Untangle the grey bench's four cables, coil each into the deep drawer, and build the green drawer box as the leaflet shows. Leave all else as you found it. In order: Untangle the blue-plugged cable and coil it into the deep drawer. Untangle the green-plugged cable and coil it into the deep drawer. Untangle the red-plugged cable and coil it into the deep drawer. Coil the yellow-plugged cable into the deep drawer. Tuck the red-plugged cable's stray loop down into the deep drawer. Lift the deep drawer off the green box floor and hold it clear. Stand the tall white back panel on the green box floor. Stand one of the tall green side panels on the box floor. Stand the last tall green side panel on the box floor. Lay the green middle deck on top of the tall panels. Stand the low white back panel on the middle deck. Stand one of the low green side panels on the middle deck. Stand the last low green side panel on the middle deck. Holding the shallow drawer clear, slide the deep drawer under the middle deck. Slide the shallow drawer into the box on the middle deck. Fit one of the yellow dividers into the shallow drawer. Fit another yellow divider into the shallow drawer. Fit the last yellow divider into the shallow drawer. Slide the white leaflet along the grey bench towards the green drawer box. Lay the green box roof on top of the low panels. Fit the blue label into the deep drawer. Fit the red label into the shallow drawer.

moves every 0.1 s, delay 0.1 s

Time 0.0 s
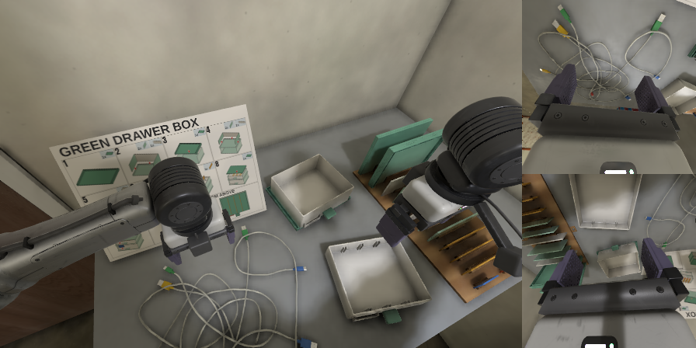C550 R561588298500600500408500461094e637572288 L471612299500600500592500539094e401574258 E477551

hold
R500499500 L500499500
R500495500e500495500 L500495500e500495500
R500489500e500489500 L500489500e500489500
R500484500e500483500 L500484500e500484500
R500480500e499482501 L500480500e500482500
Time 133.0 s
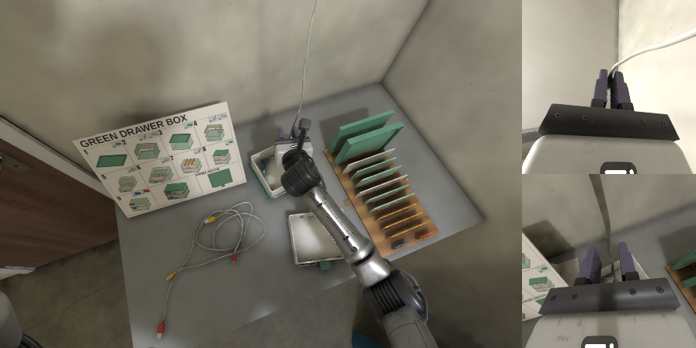C566 R519648350489532594599500511030e571643240 L516405341555433550454526585010e449499285 E517566

R500500500500500500470
hold
hold
hold
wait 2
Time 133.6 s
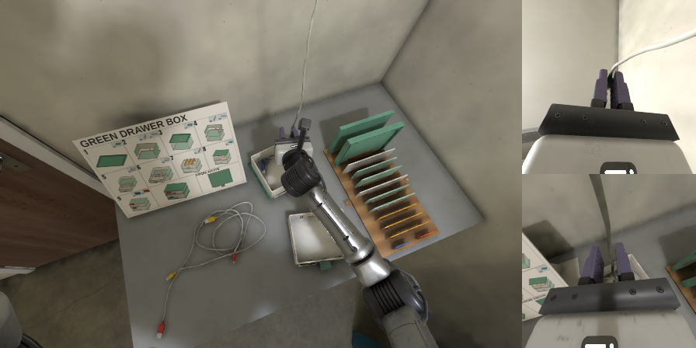C566 R519648350489532594599500511018e571643240 L516405341555433550454526585010e449499285 E517566

hold
hold
hold
hold
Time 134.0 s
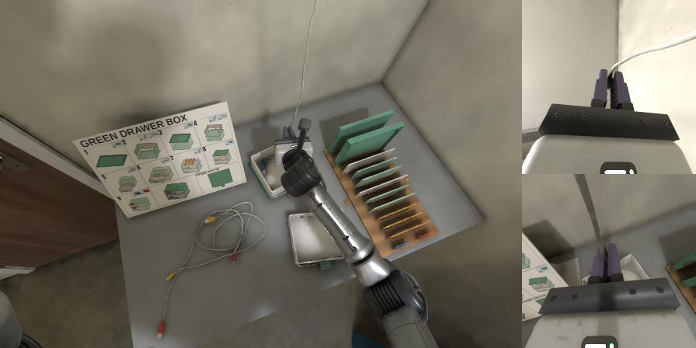C566 R519648350489532594599500511003e571643240 L516405341555433550454526585010e449499285 E517566

R500500500500500500509
hold
hold
hold
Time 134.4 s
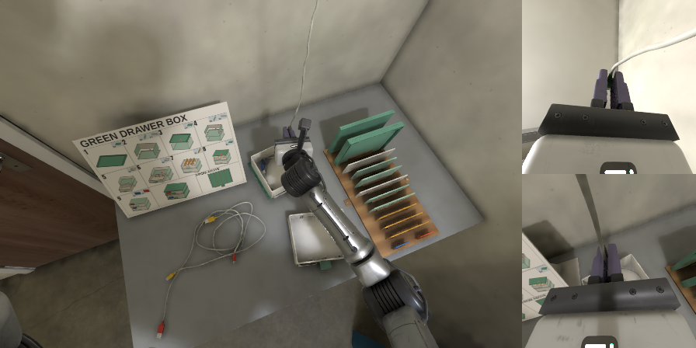C566 R519648350489532594599500511004e571643240 L516405341555433550454526585010e449499285 E517566

hold
hold
R502509502 L503504504
R505518504 L506508508
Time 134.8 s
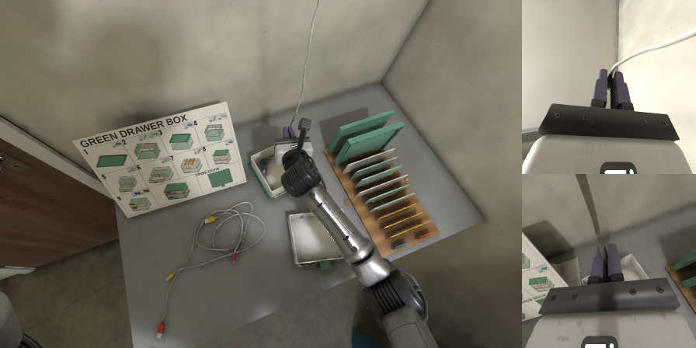C566 R519648350489532594599500511004e571643240 L516405341555433550454526585010e449499285 E517566

R507524504 L507512510499500501500
R507525504 L507513510
R507527504 L507513510499500501500
R507528504e491506495 L507512510
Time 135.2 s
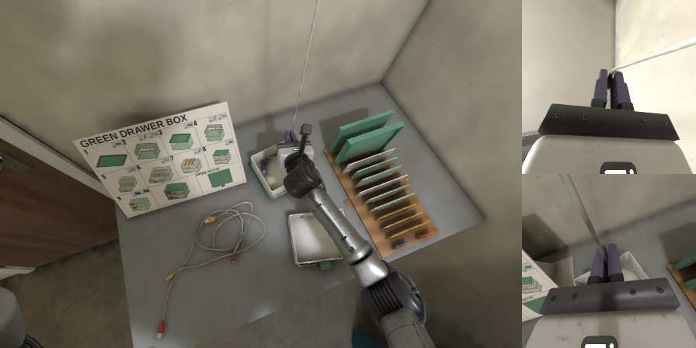C566 R522657352489532594599500511004e570644239 L519410345556434550454526585010e450502288 E517566

R506527504 L506508509500500500500
R505524503 L504504508500500500500
R504517501 L502499504
hold
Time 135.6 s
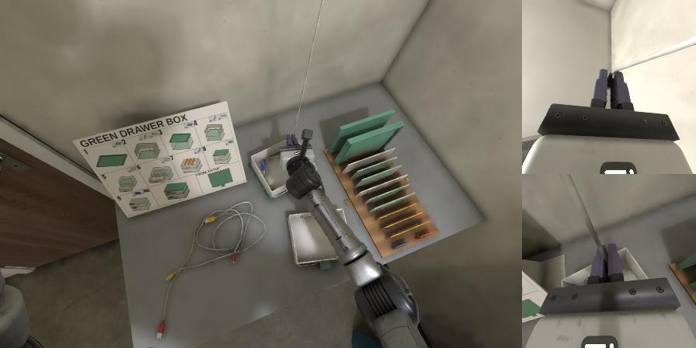C566 R524665354489531594599500512004e567646238 L521415349558437552453526584010e451504291 E517566

R501509498499500500500
hold
hold
hold
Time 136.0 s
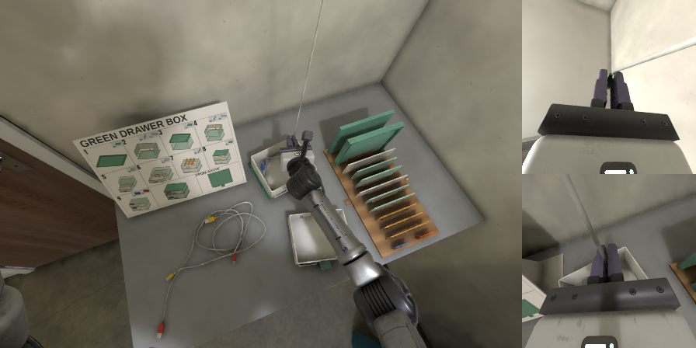C566 R524666354489531594599501512004e567646238 L521415349558437552453526584010e451504290 E517566

R502507499499500500521
hold
hold
hold
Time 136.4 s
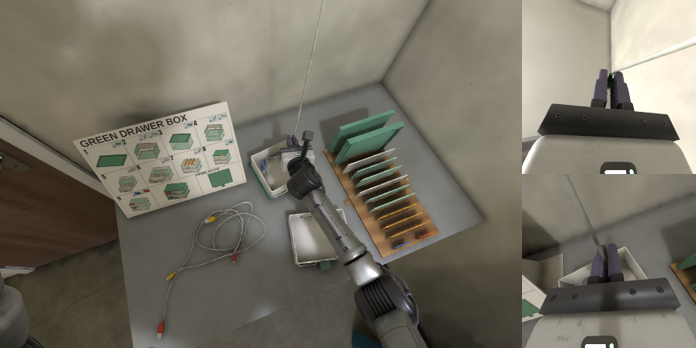C566 R525666354488531594599501512004e567646238 L521415349558437552453526584010e451504290 E517566

R501507498
hold
hold
hold
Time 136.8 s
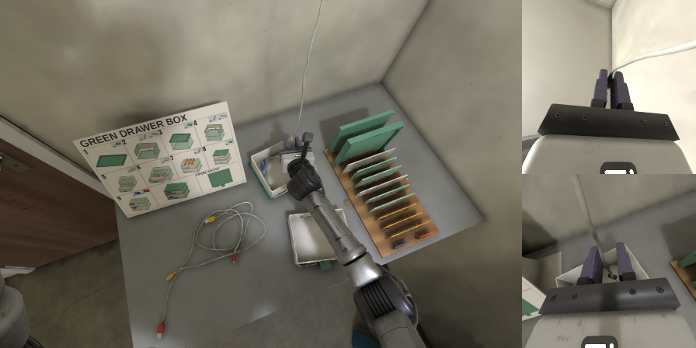C566 R525668353488532594599501512025e567646237 L521414349557435551454526585010e452504290 E517566

R500493500500500500520 L500502501
R500478501 L500503501
R500464502 L500503501
R500454502
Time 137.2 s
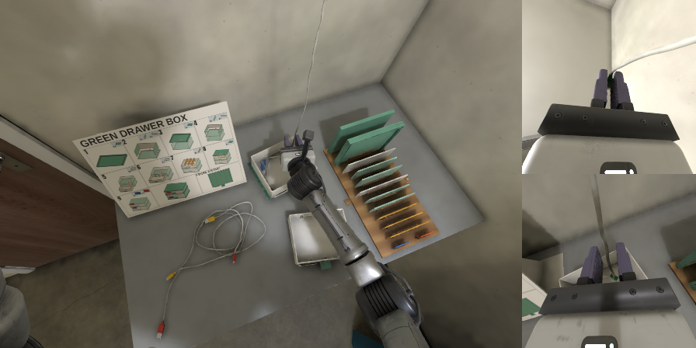C566 R525664354489532594599501512028e569645238 L521415349557436551454526585010e452504291 E517566

R500454502e513488511
R499461502
R499473501
R500488500
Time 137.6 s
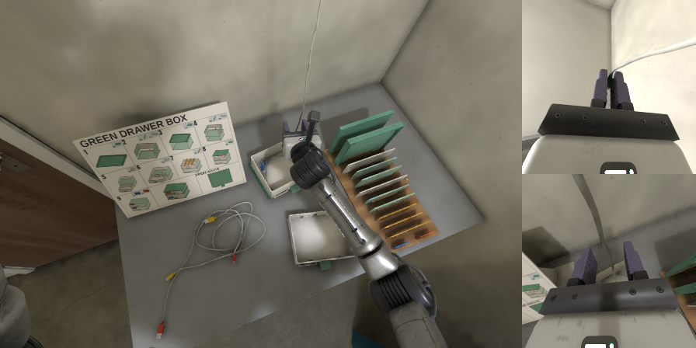C566 R525645354488532594599501512045e575640243 L521415349557436551454526585010e452505291 E517566

R500497500
hold
R500500500500500500460
R500500500500500500460
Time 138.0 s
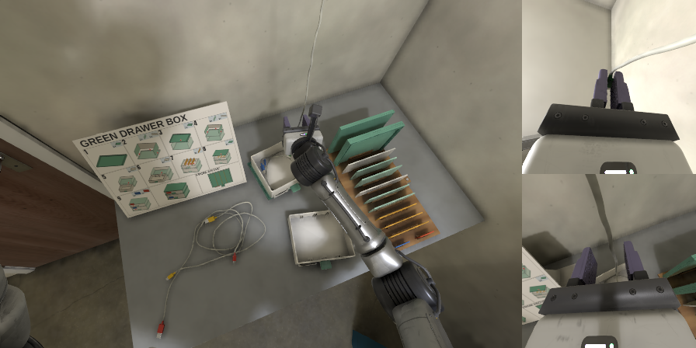C566 R525642354489532594599501512045e575639244 L521415349557436551454526585010e452505291 E517566

R500500500500500500460
hold
R500500500500500500461
hold
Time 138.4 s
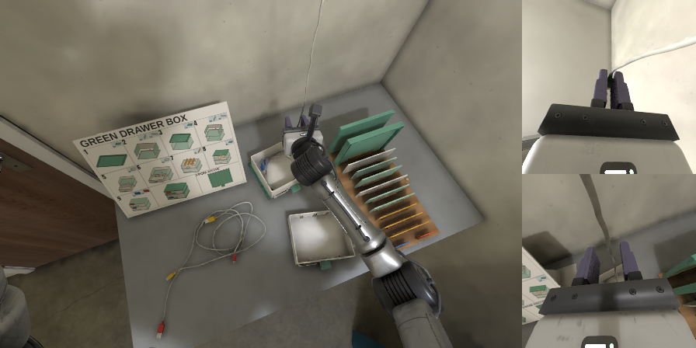C566 R525642354489532594599501512030e576639244 L521415349557436551454526585010e452505291 E517566

hold
hold
hold
hold
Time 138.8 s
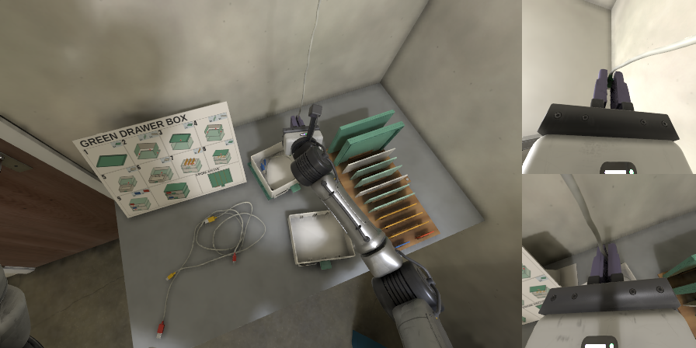C566 R525642354489532594599501512003e576639244 L521415349557436551454526585010e452505291 E517566

hold
hold
R499503501501500498500 L499503499498500502500
R496510501504500494500 L497509500493500508500
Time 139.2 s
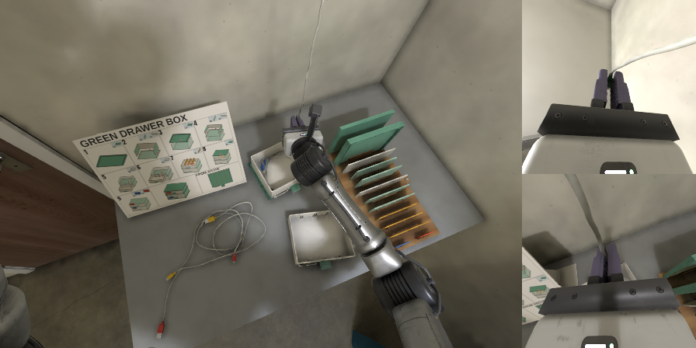C566 R525642354489532594599501512003e576639244 L521415349557436551454526585010e452505291 E517566

R492517501506500490500 L494516502489500512500
R489523501507500486500 L490523504488500513500
R489526502508501485500 L489528504488500513500
R488528502509501485500 L489529503488500513500e472500502
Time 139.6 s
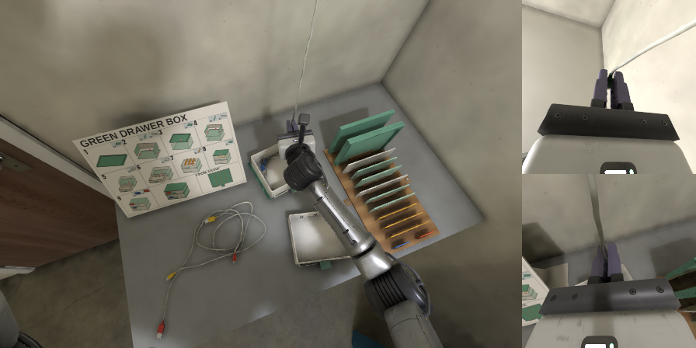C566 R522649355493526596598485511003e570642242 L519422350565452559449530581010e442501289 E517566

R485528499507500488500 L488528501489500514500e475500500
R483526496502500496500 L485526498489500513500
R482525494498500504500 L483524496488500513500
R481523493495500510500 L484521496488500513500
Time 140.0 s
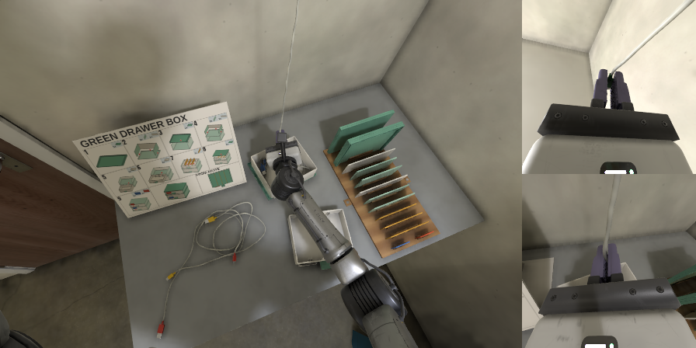C566 R515661355496518598595469509003e559646239 L513434351572477565443534575010e430502289 E517566

R482523493493500513500 L485521495489500513500
R483525494491500514500 L487523495489500513500
R486524494492500514500 L488523497488500513500
R489519495494500511500 L492519498488500513500
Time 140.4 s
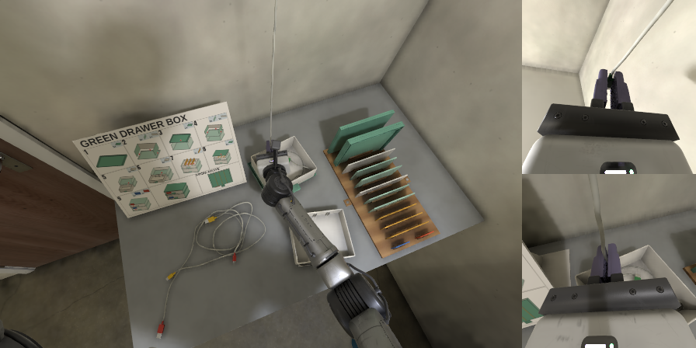C566 R507672352493526596599488511003e552648238 L507444349574502567436534569010e423502289 E517566

R493513497496500507522 L494512499491500510500
R497506499 L498505499495500505500
R499501500499500501500
hold
